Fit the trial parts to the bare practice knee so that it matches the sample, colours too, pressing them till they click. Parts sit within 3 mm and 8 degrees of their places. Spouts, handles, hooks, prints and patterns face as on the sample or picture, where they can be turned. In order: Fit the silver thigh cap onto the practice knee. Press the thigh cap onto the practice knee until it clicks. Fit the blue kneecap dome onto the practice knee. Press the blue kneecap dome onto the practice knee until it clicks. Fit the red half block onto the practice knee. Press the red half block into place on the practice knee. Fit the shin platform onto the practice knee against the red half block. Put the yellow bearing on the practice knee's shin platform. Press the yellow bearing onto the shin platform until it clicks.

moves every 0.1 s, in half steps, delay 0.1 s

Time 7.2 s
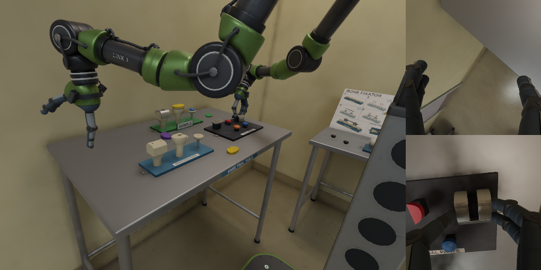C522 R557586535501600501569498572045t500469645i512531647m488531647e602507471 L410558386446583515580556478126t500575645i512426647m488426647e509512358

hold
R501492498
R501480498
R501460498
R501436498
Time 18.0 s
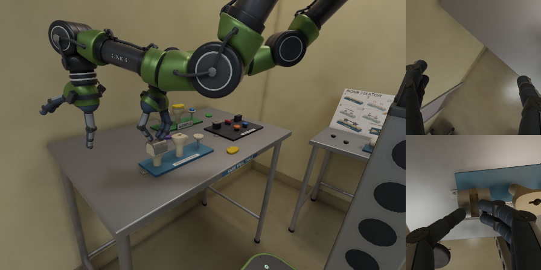C522 R466571406500600501570499572015t500483643i512515645m488515645e563500424 L409559386446583515580556478126t500575645i512426647m488426647e509512359

Rt500495503i500505502m500505502
Rt500494503
hold
hold
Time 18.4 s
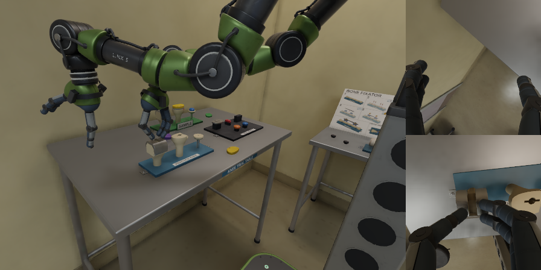C522 R466570406500600501570499572019t500482645i512518646m488518646e564500424 L410558386446583515580556478126t500575645i512426647m488426647e509512359

R503494500t500498500i500502500m500502500
R506488502t500490500i500510500m500510500
R517486514t500485500i500515500m500514500
R530486529i500513500
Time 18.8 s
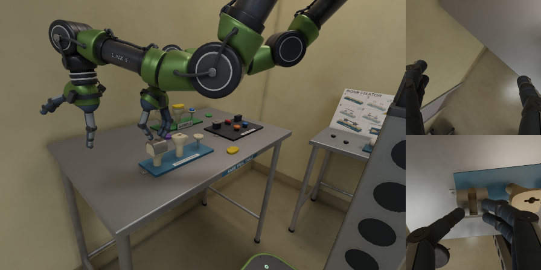C522 R466569406501600501570499572032t500475646i512524647m488524647e564500424 L410558386446583515580556478126t500575645i512426647m488426647e509512359

R554490557
R575496581
R591500597
R598502604
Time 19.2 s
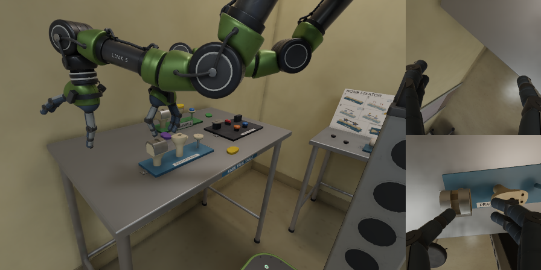C522 R473567414500600501570499572052t500465645i512534647m488533647e572505427 L410558386446583515580556478126t500575645i512426647m488426647e509512359

R598502606
R600504605
R598506604
R598506604
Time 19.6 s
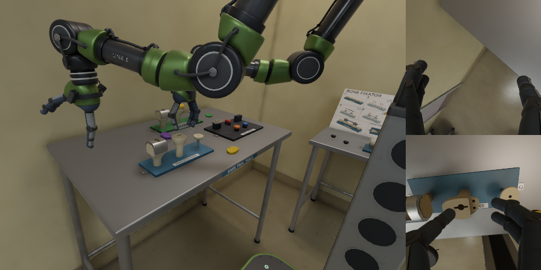C522 R488568431500600501570499572052t500465645i512534647m488534647e587513432 L410558386446583515580556478126t500575645i512426647m488426647e509512359

R598506604
R598508606
R598508606
R598508606
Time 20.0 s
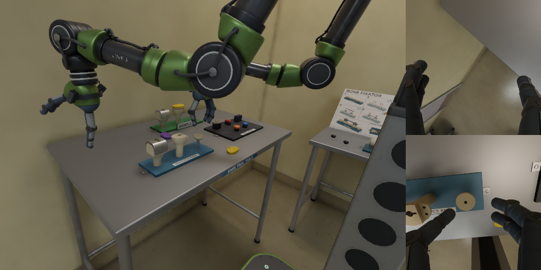C522 R506569450500600501570499572052t500465645i512534647m488534647e602517435 L410558386446583515580556478126t500575645i512426647m488426647e509512358

R598508604
R598510604
R598510604501498498500
R598510604
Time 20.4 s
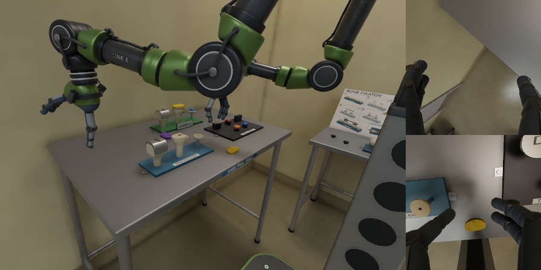C522 R520571465500600501570499572052t500465645i512534647m488534647e608518435 L410558386446583515580556478126t500575645i512426647m488426647e509512358

R597512605
R597512605
R598514604
R598514604
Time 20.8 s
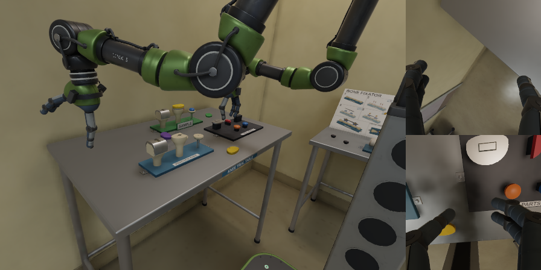C522 R538573485500600501569499572052t500465645i512534647m488534647e613519437 L410558386446583515580556478126t500575645i512426647m488426647e509512359

R597516602
R595520601
R584522592
R572522576
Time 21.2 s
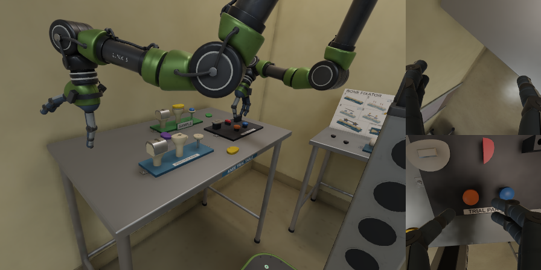C522 R554576502500600501569499572052t500465645i512534647m488534647e613518442 L410558386446583515580556478126t500575645i512426647m488426647e509512358

R550518552
R530514529
R514508512
hold
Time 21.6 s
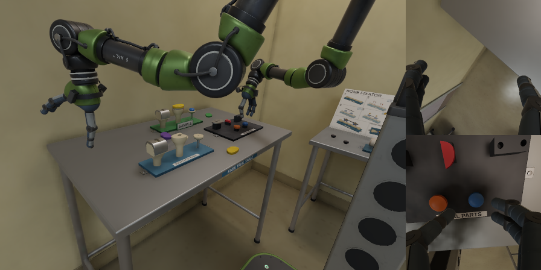C522 R562579510500600501569499572052t500465645i512534647m488534647e613518445 L410558386446583515580556478126t500575645i512426647m488426647e509512358

R502500501501500498500
hold
hold
hold
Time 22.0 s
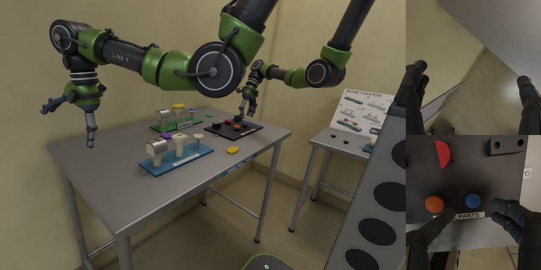C522 R562579510501600501569498572052t500465645i512534647m488534647e613518445 L410558386446583515580556478126t500575645i512426647m488426647e509512358

R501508498t500505500i500495500m500495500
R500518497
R501536496t500505500i500495500m500495500
R501548496t500505500i500494500m500495500
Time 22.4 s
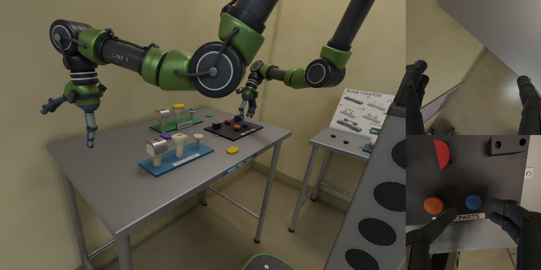C522 R562581510501600501569498572045t500468645i512531647m488530647e613518445 L410558386446583515580556478126t500575645i512426647m488426647e509512359

R501548498t500505500i500494500m500495500
R501538498t500505500i500494500m500495500
R503522500t500505500i500494500m500495500
Rt500505500i500494500m500495500
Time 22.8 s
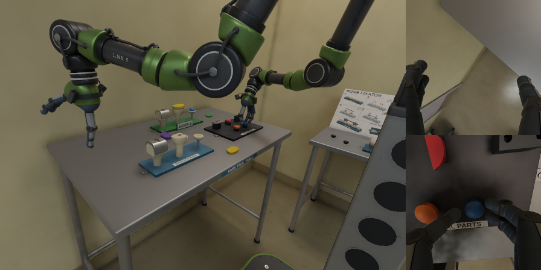C522 R562589510501600501569498572034t500474645i512524647m488525647e612517446 L410558386446583515580556478126t500575645i512426647m488426647e509512359

Rt500505500i500494500m500495500
Rt500505500i500494500m500495500
Rt500505500i500494500m500495500
Rt500500499i500499500m500498500
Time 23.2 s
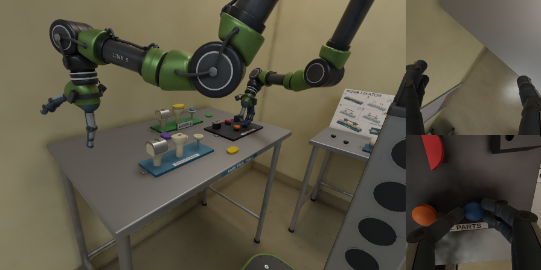C522 R562589510501600502569498572024t500478646i512519648m488520647e612517446 L410558386446583515580556478126t500575645i512426647m488426647e509512358

Rt500505498i500495498m500496498
R501500498t500510496i500492496m500493497
Rt500514495i500489496m500490496
Rm500491497
hold
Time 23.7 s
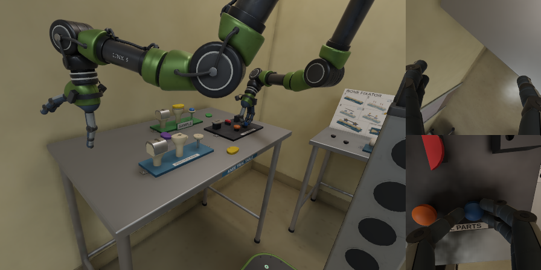C522 R562589510501600502569498572022t500479645i512518646m488519646e612517446 L410558386446583515580556478126t500575645i512426647m488426647e509512359

hold
R501488498
R501478498
R497468492
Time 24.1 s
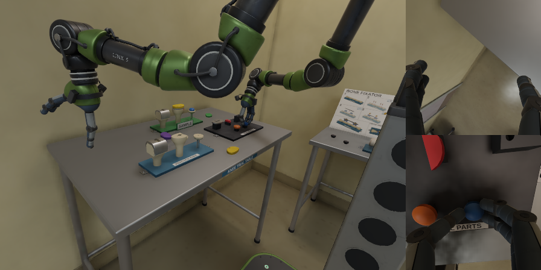C522 R562589510501600502569498572022t500480645i512518647m488519646e612517446 L410558386446583515580556478126t500575645i512426647m488426647e509512359

R486464483
R463464454
R440466429
R421470408
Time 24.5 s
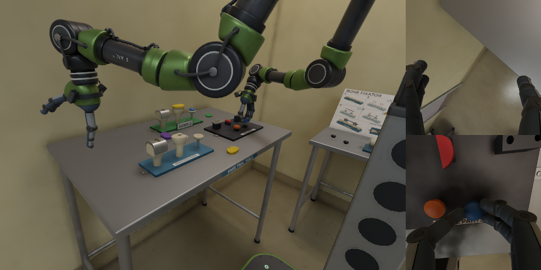C522 R559584508501600502569498572022t500480645i512518647m488519646e613518444 L410558386446583515580556478126t500575645i512426647m488426647e509512358

R413474398
R410478396
R409482394
R409484394
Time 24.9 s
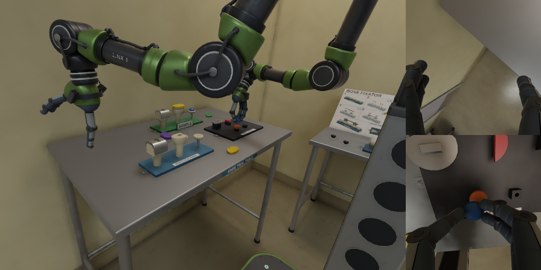C522 R545579492502600502569497572022t500480645i512518647m488519646e613519438 L410558386446583515580556478126t500575645i512426647m488426647e509512359

R409484394
R410486396
R409486394
R410488393
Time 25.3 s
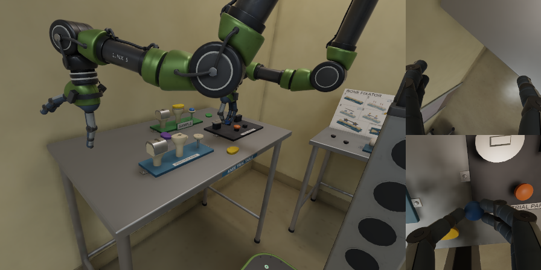C522 R528577473502600502569497572022t500480645i512518647m488519646e610519435 L410558386446583515580556478126t500575645i512426647m488426647e509512359

R409488394
R409490394
R412492397
R419494404
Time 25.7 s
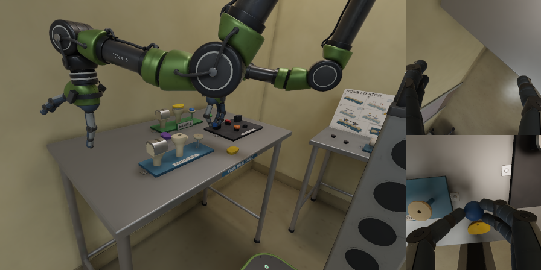C522 R512575456502600502569497572022t500480645i512518647m488519646e603517435 L410558386446583515580556478126t500575645i512426647m488426647e509512359

R430496418
R452498442
R472500465
R490500484
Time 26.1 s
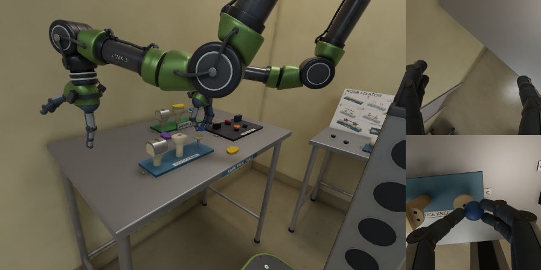C522 R501575443502600502569497572022t500480645i512518647m488519646e596516434 L410558386446583515580556478126t500575645i512426647m488426647e509512359

R497498495499500502500
R501498498
hold
hold
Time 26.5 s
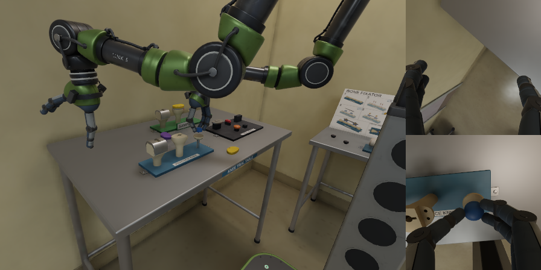C522 R500575442501600501569498572022t500480645i512518647m488519646e596516434 L410558386446583515580556478126t500575645i512426647m488426647e509512359

hold
hold
R504500501
hold
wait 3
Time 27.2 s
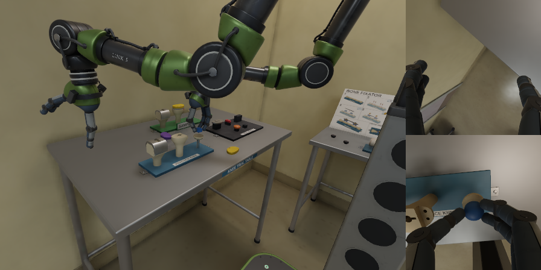C522 R500575442501600501569498572022t500480645i512518647m488519646e596516434 L410558386446583515580556478126t500575645i512426647m488426647e509512359

R503502500
R504506501
R504508501
R504510501
R503510500
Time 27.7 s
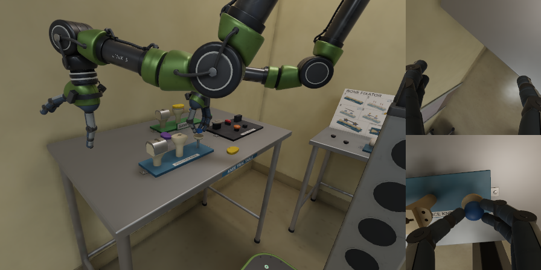C522 R500576442501600501569498572022t500480645i512518647m488519646e596516434 L410558386446583515580556478126t500575645i512426647m488426647e509512359

R503512500
R503512500
R503512500
R503512500
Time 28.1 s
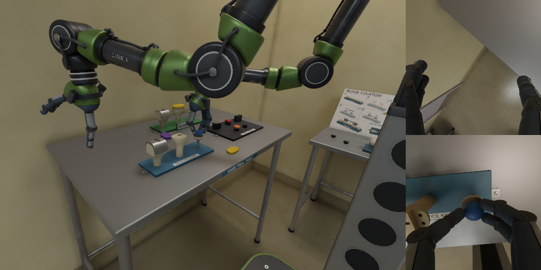C522 R500578442501600501569498572022t500480645i512518647m488519646e596516434 L410558386446583515580556478126t500575645i512426647m488426647e509512359

R503512500
R503512500
R503510500
R503498500
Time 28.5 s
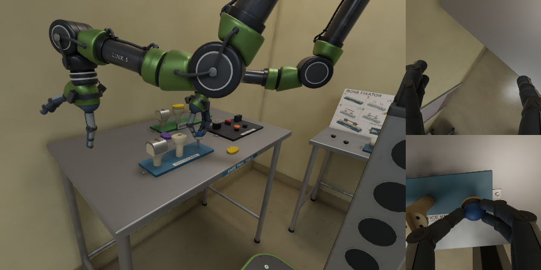C522 R500580442501600501569498572022t500480645i512518646m488519646e596516434 L410558386446583515580556478126t500575645i512426647m488426647e509512359

hold
hold
hold
hold
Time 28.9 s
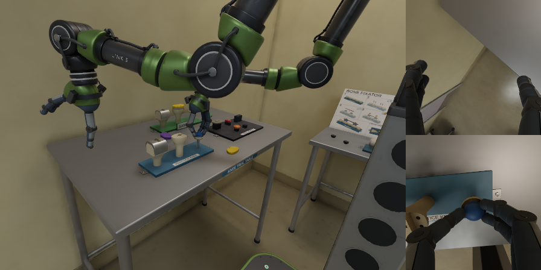C522 R500580442501600501569498572022t500480645i512518646m488519646e596516434 L410559386446583515580556478126t500575645i512426647m488426647e509512359

hold
Rt500511497
Rt500505499i500496499m500496499
Rt500499500i500501500m500501500
Rt500498500i500502500m500502500
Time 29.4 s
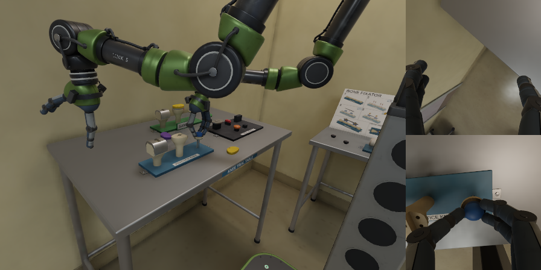C522 R500580442501600501569498572025t500478645i512519647m488520646e596516434 L410558386446583515580556478126t500575645i512426647m488426647e509512359

Rt500497500i500503500m500503500
hold
Ri500502500m500502500
Ri500503500m500502500
Ri500503500
R504492501
R504482501t500499500m500501500
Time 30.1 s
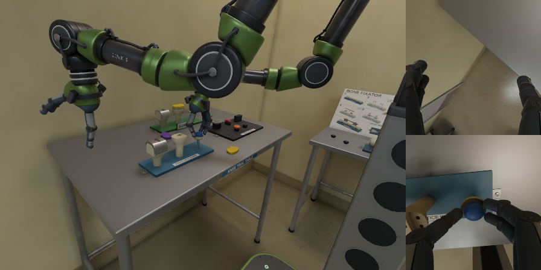C522 R500580442501600501569498572030t500476645i512523647m488523646e596516434 L410558386446583515580556478126t500575645i512426647m488426647e509512359

R504472501
R503468500
R503474500
hold
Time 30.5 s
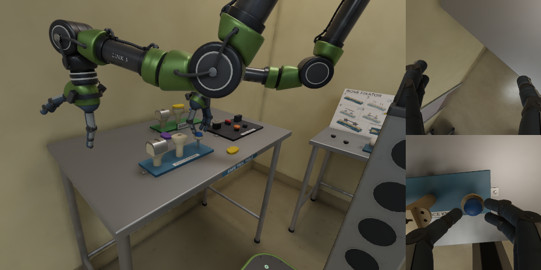C522 R500575442501600501569498572032t500475645i512524647m488524646e596516434 L410558386446583515580556478126t500575645i512426647m488426647e509512359

R503492500
hold
hold
hold
Rt500505500i500494500m500494500
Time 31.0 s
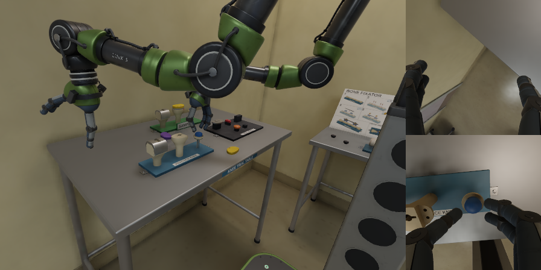C522 R500574442501600501569498572032t500475645i512524647m488524646e596516434 L410558386446583515580556478126t500575645i512426647m488426647e509512359

R501502498t500511500i500488500m500488500
Rt500511500i500488500
R501504498t500506500i500499499m500496500
Rt500503499i500496499m500497499
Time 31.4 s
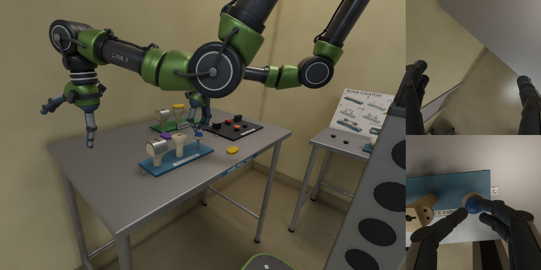C522 R500575442501600501569498572012t500485645i512514647m488514647e596516434 L410558386446583515580556478126t500575645i512426647m488426647e509512359

R503504500t500502500i500496500m500497500
R503504500t500501500i500497500m500498500
R504506498499502502500t500504499i500497499m500497499
R504512498t500502500i500498500m500498500
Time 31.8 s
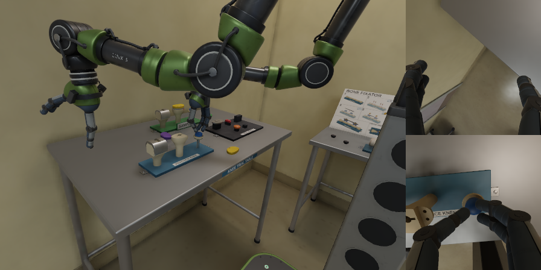C522 R500576442501600501569498572008t500487645i512511646m488512646e596516434 L410558386446583515580556478126t500575645i512426647m488426647e509512359

R507518498t500501500i500498500
R508522499500500500500t500503499i500496499m500497499
R511526499t500499500i500501500m500501500
R510532498t500503499i500499500m500499500
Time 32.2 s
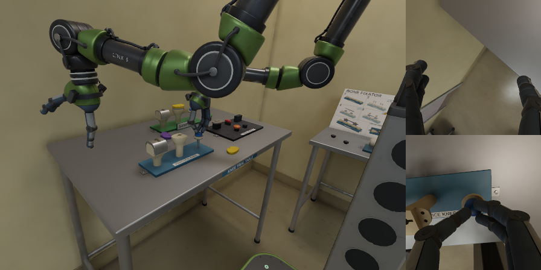C522 R500577442500600501570499572004t500488644i512509645m488509645e596516434 L410558386446583515580556478126t500575645i512426647m488426647e509512359

R513536498t500504499i500498500m500498500
R513538498
hold
R508526497
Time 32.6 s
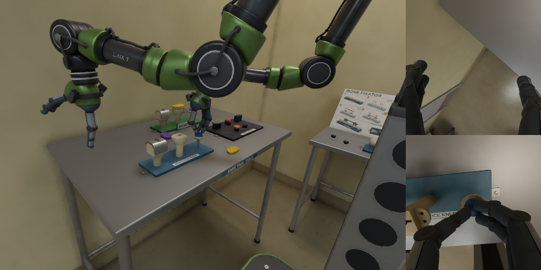C522 R500577442499600501570499572004t500488644i512509645m488510645e596516434 L410558386446583515580556478126t500575645i512426647m488426647e509512359

R505514497
R503500497
R501488498
R501486498
hold
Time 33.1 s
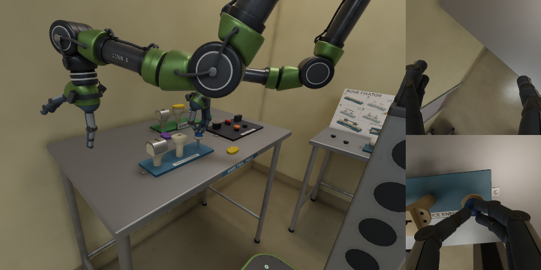C522 R500577442501600501570499572003t500489644i512509645m488509645e596516434 L410559386446583515580556478126t500575645i512426647m488426647e509512359

Rt500502499i500498500m500498500
Rt500497502i500503502m500503502
R503498500
Ri500503501m500503501
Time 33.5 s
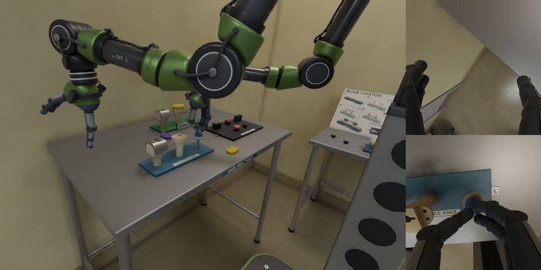C522 R500576442501600501570499572000t500492644i512507645m488507645e596516434 L410558386446583515580556478126t500575645i512426647m488426647e509512358

Rt500497500i500503500m500503500
R503494500t500490500i500510500m500509500 L503498500
R504488501t500491500i500509500m500509500
R512486516499500502500
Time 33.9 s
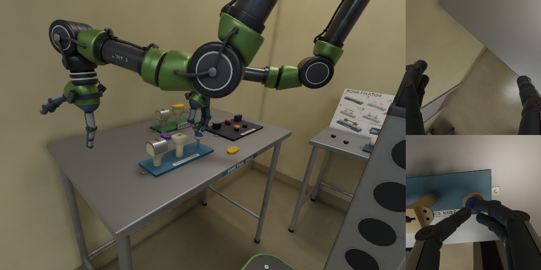C522 R500575442501600501570499572012t500484645i512514647m488514646e596516434 L410558386446583515580556478126t500575645i512426647m488426647e509512358

R524486537496500505500
R539488571493500508500
R554492603489500509500
R565496623488500511500
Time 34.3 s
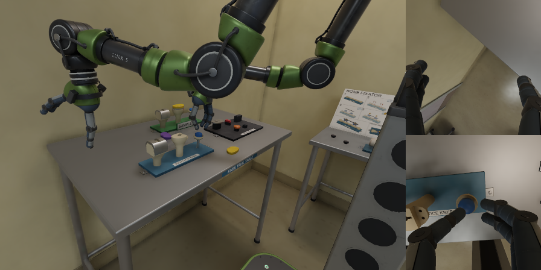C522 R503573447499600499570501572022t500480645i512519647m488519647e599517435 L410558386446583515580556478126t500575645i512426647m488426647e509512358

R572500631488500511500
R573502635490500512500
R573504635490500512500
R573508635488500511500
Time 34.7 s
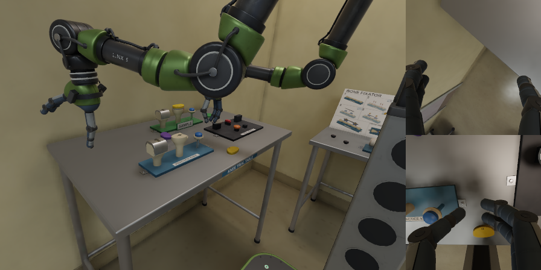C522 R513573467493599492569511571022t500480645i512519647m488519647e604517439 L410558386446583515580556478126t500575645i512426647m488426647e509512358

R572510634488500511500
R572510634488500511500
R572512634490500512500
R572516634490500512500
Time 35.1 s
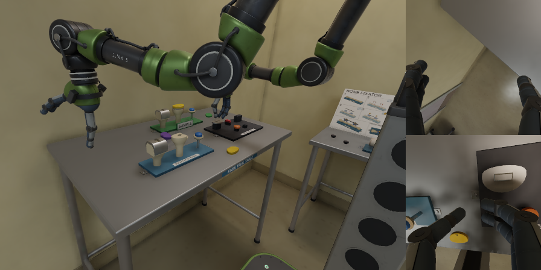C522 R525575489486598485568521570022t500480645i512519647m488519647e604516447 L410558386446583515580556478126t500575645i512426647m488426647e509512358

R572520634488500511500
R567524621488500511500
R557530605489500509500
R542528574
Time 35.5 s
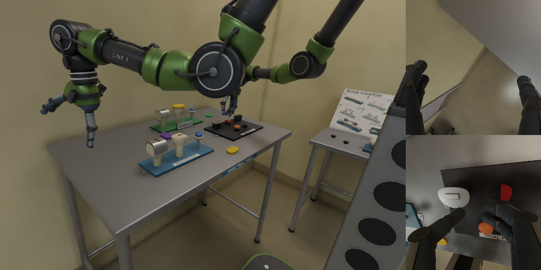C522 R536578511479595478566530568022t500480645i512519647m488519647e602511462 L410558386446583515580556478126t500575645i512426647m488426647e509512358

R524522542497500503500
R511512518
R505506504
hold
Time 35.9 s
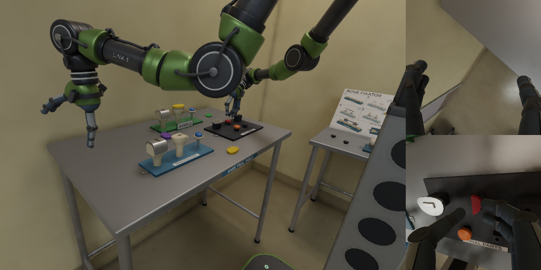C522 R541582521476594475565535567022t500480645i512519647m488519647e601505473 L410558386446583515580556478126t500575645i512426647m488426647e509512358

hold
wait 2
R501498498
R500498497
hold
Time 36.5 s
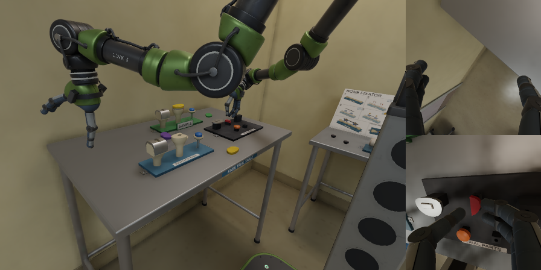C522 R541582521476594475565534567022t500480645i512519647m488519647e601505473 L410558386446583515580556478126t500575645i512426647m488426647e509512358

hold
hold
R501504498
R501510496
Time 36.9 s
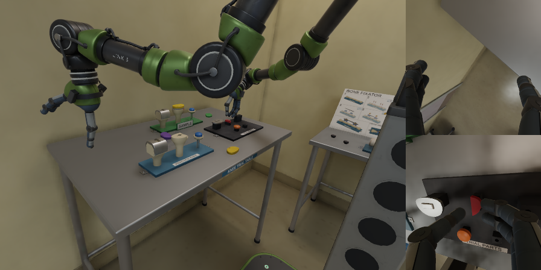C522 R541583521476594475565534567022t500480645i512519647m488519647e600505473 L410558386446583515580556478126t500575645i512426647m488426647e509512358

R501520496
R501528496
R501528498
R501522498
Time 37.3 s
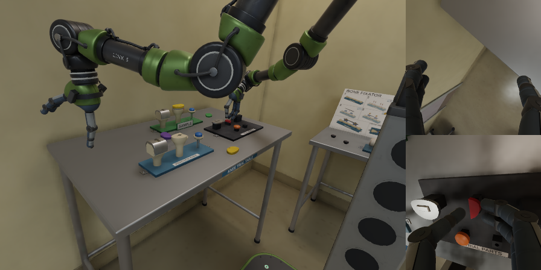C522 R541586520476594475565534567022t500480645i512519647m488519647e600505474 L410558386446583515580556478126t500575645i512426647m488426647e509512358

R503512500
hold
hold
hold
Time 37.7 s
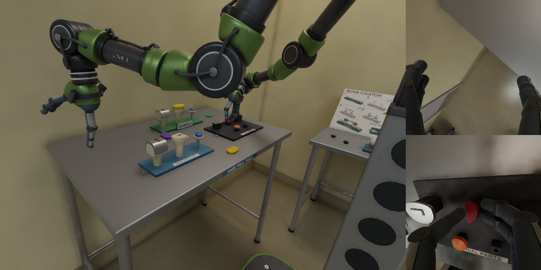C522 R541588520476594475565534567022t500480645i512519647m488519647e599503476 L410558386446583515580556478126t500575645i512426647m488426647e509512358

Rt500504500i500496500m500496500
Rt500505500i500495500m500495500
Rt500505500i500495500m500495500
Rt500505500i500495500m500495500
Rt500505500i500495500m500495500
Rt500505500i500495500m500495500
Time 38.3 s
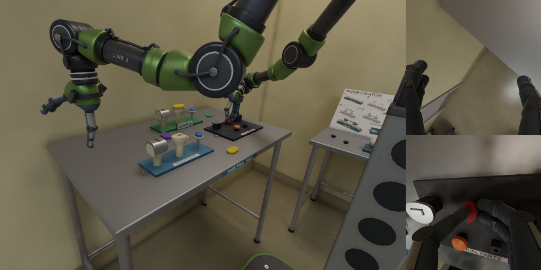C522 R541588520476594475565534567011t500486645i512513647m488514647e599503476 L410558386446583515580556478126t500575645i512426647m488426647e509512358

Rt500505500i500495500m500495500
Rt500505500i500495500m500499500
Rt500506500i500495500
R501500498t500503499i500498499m500497499
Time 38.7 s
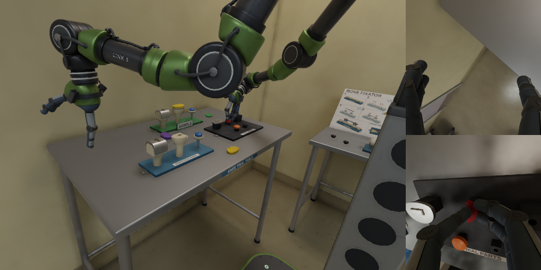C522 R541588520476594475565534567004t500490647i512509647m488512647e599503476 L410558386446583515580556478126t500575645i512426647m488426647e509512358

Rt500506497i500496498m500494498
Rt500508495i500494497m500492497
hold
Rt500508496i500494497m500492497
